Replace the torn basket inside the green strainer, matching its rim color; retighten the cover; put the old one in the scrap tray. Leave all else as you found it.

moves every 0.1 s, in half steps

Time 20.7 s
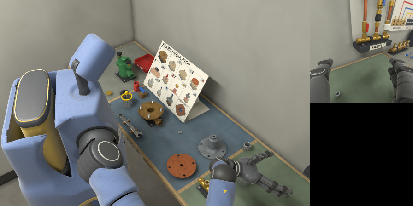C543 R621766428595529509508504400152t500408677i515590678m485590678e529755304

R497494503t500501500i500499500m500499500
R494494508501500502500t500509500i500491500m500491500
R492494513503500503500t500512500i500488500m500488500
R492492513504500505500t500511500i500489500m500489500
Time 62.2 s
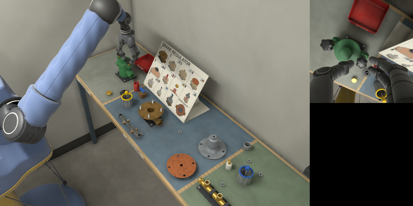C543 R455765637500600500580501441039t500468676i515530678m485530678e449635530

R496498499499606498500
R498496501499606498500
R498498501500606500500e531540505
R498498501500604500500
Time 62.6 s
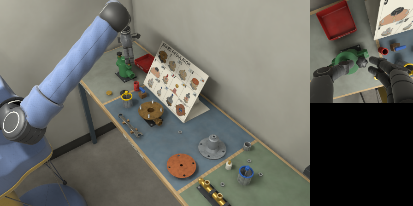C543 R455765637500600501513501401040t500468677i515530678m485530678e457643529

R496498499500602500500
R496498501500600500500
R497498499498600501500e521538508
R497498499498600501500
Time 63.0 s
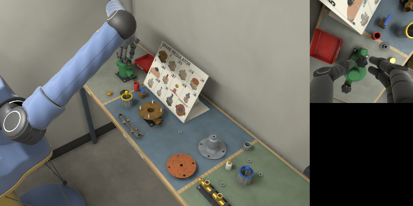C543 R455765636500600500441500419040t500468677i515530678m485530678e463651529

R498496501500602500500
R497498499500602500500e519536507
R497498499499600498500
R496498499499600498500
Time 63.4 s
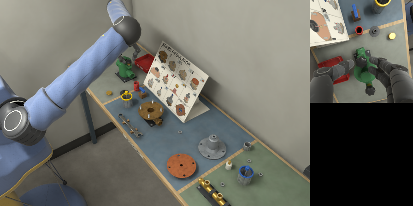C543 R455765636500600501402500483040t500468677i515530678m485530678e468657529

R496498499500602500500e515534508
R496498499500600500500
R496498499500598500500
R498498501500596500500e511530507
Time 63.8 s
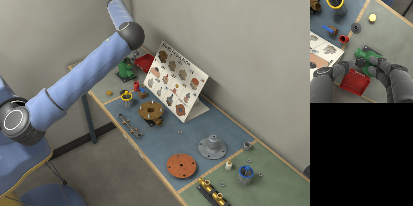C543 R455765636500600500416500555040t500468677i515530678m485530678e471664529

R498498501500596500500
R496496499500596500500e509526508
R496498499500590500500e504512505
R496498499500586500500e497502505
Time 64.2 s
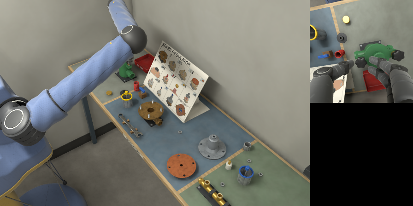C543 R455765636500600500472500596040t500468677i515530678m485530678e473668529

R496498499500584500500e492490502
R496498499500584500500e497498503
R496498501500584500500e501506504
R498506501500576500500e493492504
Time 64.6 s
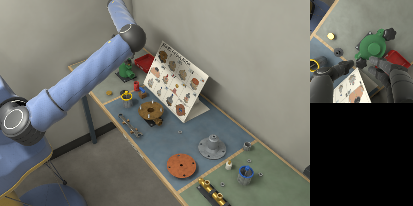C543 R455765636500600500535500594040t500468677i515530678m485530678e472666530

R497508499500562500500e484474503
R496502499500536500500e488480502
hold
hold
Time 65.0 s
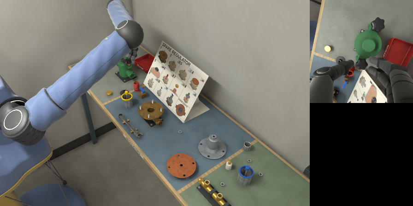C543 R455767636500600500561500579040t500468677i515530678m485530678e470662530

hold
R497498499
R497498499t500505500i500495500m500495500
R497500499e497498503
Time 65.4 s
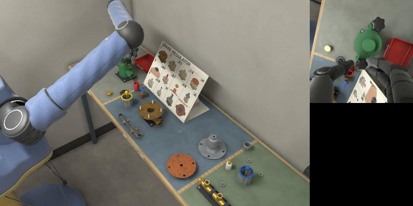C543 R455767636500600500561500580038t500469677i515530678m485530678e470662529

R498504501t500505500e492492502
R496504501t500502500i500495500m500495500e490490503
Rt500500499i500496500m500495500e491490505
Rt500500499i500496500m500495500
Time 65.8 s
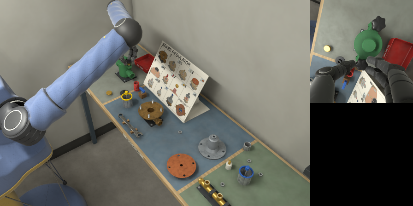C543 R455768636500600500561500580029t500472677i515524678m485523678e468659530

R497498499500498500500i500496500m500495500
R497498499500484500500i500496500m500499500
R497496499500464500500t500499500i500496500m500501500
R496496499500434500500i500501500m500499500e486482502
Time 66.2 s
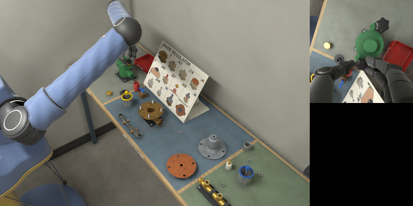C543 R455768636500600500550500587028t500471676i515521678m485522678e468658529

R496496499500412500500t500517494i500488495m500486495
R497496499500410500500t500530487i500476490m500475490
R497496499500414500500t500540479i500467484m500466484
R498494501502412499500t500538480
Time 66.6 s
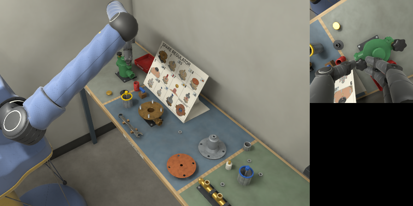C543 R455768636500600500487500599022t500475675i515519677m485519678e464652530

R498494501502404499500t500538480i500468485
R498494501500398500500
R498494501500396500500e468468510
R499494503500396500500
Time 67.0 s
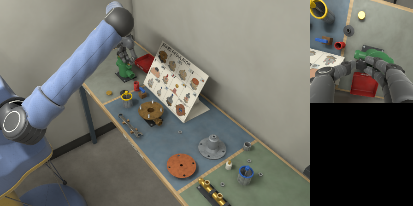C543 R455768636499600500423500563021t500475675i515519677m485518677e459646530

R499494503499396498500
R499494503502396499500e464468512
R499494503502396499500
R499494503502396499500
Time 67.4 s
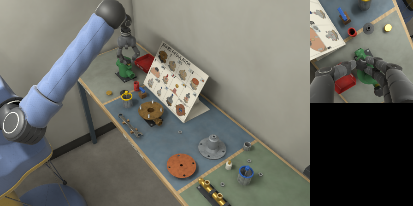C543 R455768636500600500400500490021t500475675i515519677m485519678e452638531

R497494503500396500500e458472513
R497494503500396500500
R495492504502396499500
R495492504502398499500e454472515
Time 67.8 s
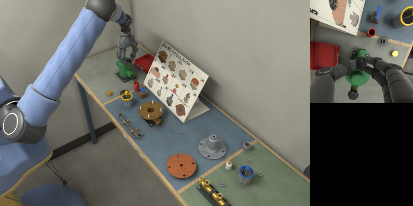C543 R455768636499600500436499423021t500475675i515519677m485519678e443632532

R495492504502400499500
R495490504502404499500e470486512
R494490502502406499500e490498507
R494490502502404499500e499502504
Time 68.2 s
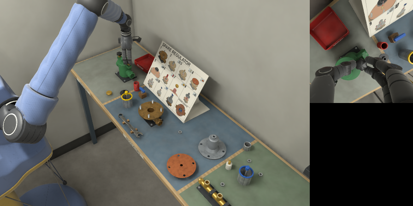C543 R455768636500600500504500400021t500475675i515519678m485519678e436627534

R492490502500404500500e503504503
R492488501500406500500e503504503
R492488501502406499500e503504501
R494492500502406499500e505506503
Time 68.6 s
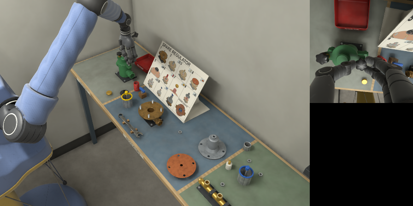C543 R455767636501600500569500427021t500475675i515519677m485519678e436626534

R496498499501434502500e506510504
R496498501499472503500
hold
R494498500500500500500
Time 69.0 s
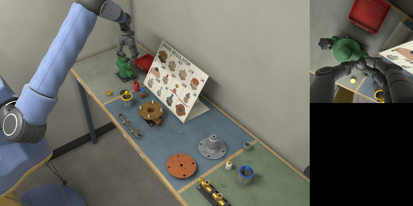C543 R455767637500600500587500451021t500475675i515519677m485519678e435627534

hold
hold
R494488500e515510500
R494474500e523510493
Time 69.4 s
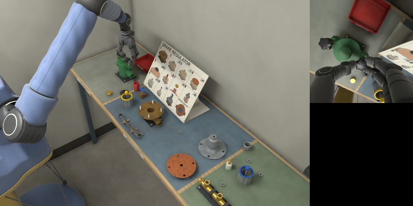C543 R455766636500600500587500451021t500475675i515519677m485519678e436627534

R493454498500504500500e529508485
R493438498500510500500e531508480
R479448494500534500500e554526479
R462472487500562500500e580556481
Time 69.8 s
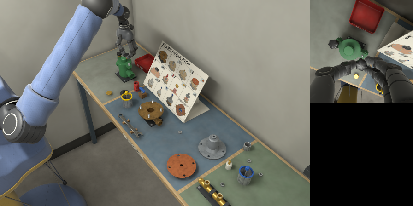C543 R453755636500600501581500442021t500475675i515519677m485519678e444628528

R454496481498576501500e576564488
R452512480498580501500
R449520478498582501500
R447526479498582501500
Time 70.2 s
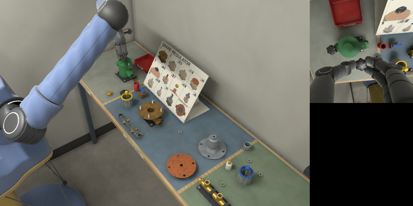C543 R443757631500600501535501406021t500475675i515519677m485519678e457638524

R449528478498582501500
R452530480500580500500e528540508
R454530481500578500500e517528507
R454526481498576501500e511522507
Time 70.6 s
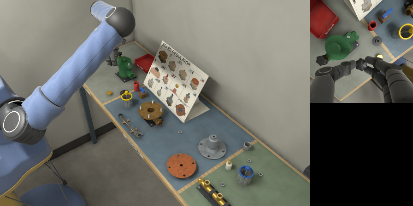C543 R434764627500600501475501403021t500475675i515519677m485519678e463645525

R453528479498576501500e516530510
R453530479500578500500e522540510
R453538479500580500500e523548514
R452546480498580501500e521552519
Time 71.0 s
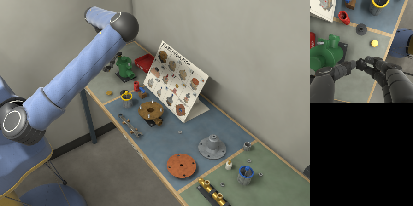C543 R424771623500600500426501433021t500475675i515519677m485519678e466653527

R457556482498570501500e519556521
R469568487500552500500e519558521
R479570492500532500500e517556520
R491566497e512550519
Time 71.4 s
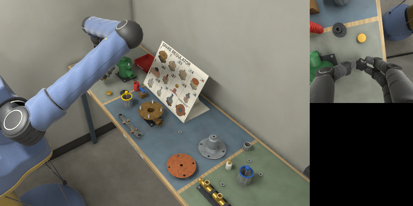C543 R417786620500600500405500468021t500475675i515519677m485519678e470664531

R496558499e511542515
R497546499e508532512
R497534499
R498524501
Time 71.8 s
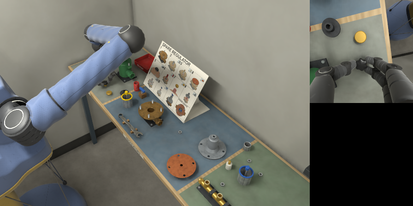C543 R417797620500600500405500469021t500475675i515519677m485519678e471671534

R497514499
R497504499
R498498501502502499500
hold
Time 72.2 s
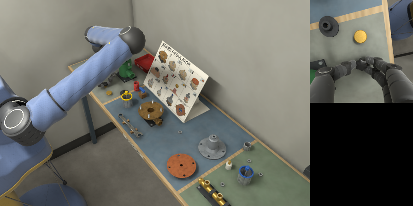C543 R417799620500600500405500469021t500475675i515519677m485519678e471672535

R498498501500500500500
Rt500520492i500483493m500483493
Rt500500499i500499500m500499500
Rt500499500i500501500m500501500
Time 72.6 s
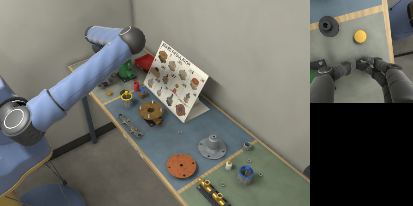C543 R417799620500600500405500469023t500474675i515520678m485519678e471672535

Rt500498500i500503500m500503500
Rt500498500i500504500m500504500
Rt500494501i500510500m500511500
Rt500491501i500510500m500511500
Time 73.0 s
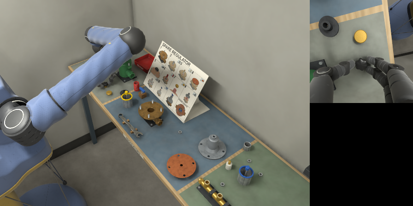C543 R417799620500600500405500469031t500470675i515525678m485524678e472672535

R496498499t500494501i500507500m500508500
Rt500499501m500503500
Rt500502500
R498488501t500502500
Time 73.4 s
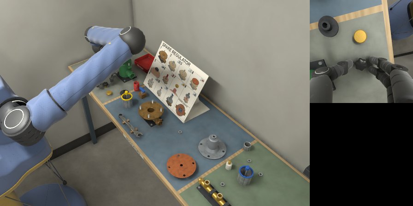C543 R417799620500600500405500469043t500466676i515532678m485532678e471672535

R498472501
R497450499
R497432499e493460483
R502418506500512500500e489456485
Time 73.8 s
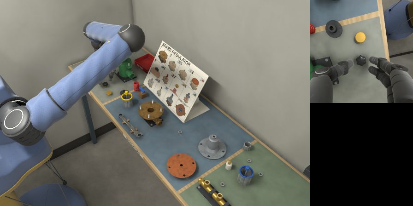C543 R417789620500600500405500469043t500467676i515532678m485532678e471666532

R506410519500532500500e484456488
R513418534500552500500e468444498
R520436544497570499500e468460510
R522452550497580499500e468472519
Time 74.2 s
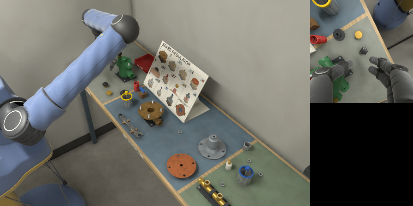C543 R420772626500600500400500506043t500467676i515532678m485532678e465656531

R525464551500584500500e471480522
R525468551502584499500e474488523
R525470551501584497500e470488524
R522470550499584498500e471496528
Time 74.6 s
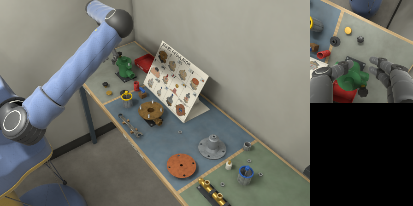C543 R426766637500600500423500564043t500467676i515532678m485532678e459651536

R522470550500584500500e467490529
R525472551502584499500e471496528
R525470551501582497500e470500531
R522474550501582497500e467504536
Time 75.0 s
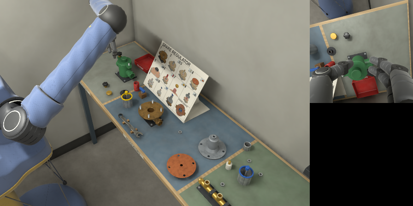C543 R432760648500600500476500597043t500467676i515532678m485532678e452650542

R522478550501584497500e463502537
R521486546502578499500e465506536
R519496540502568499500e477520534
R511506528502548499500
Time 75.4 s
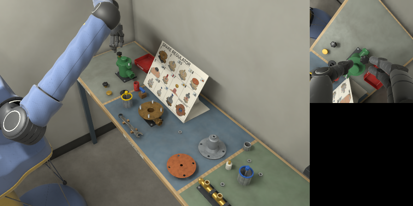C543 R437757658500600500533500594043t500467676i515532678m485532678e445651549

R504516513500522500500
R499514503
R496506499501500497500
hold
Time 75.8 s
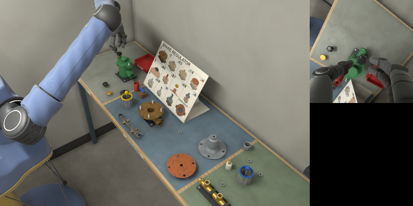C543 R438760660500600500543500590043t500467676i515532678m485532678e446654550

hold
hold
hold
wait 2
R497514499t500502500i500498500m500498500
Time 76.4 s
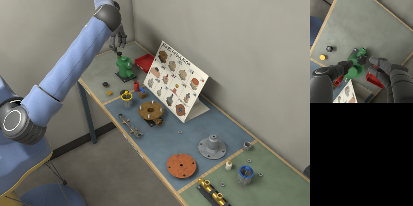C543 R438760660500600500543500590043t500467676i515532678m485532678e446654550

R500530500t500507499i500494499m500494499
R500534500498498501500t500503500i500497500m500497500
R500526500t500499500i500501500m500501500
R497512499
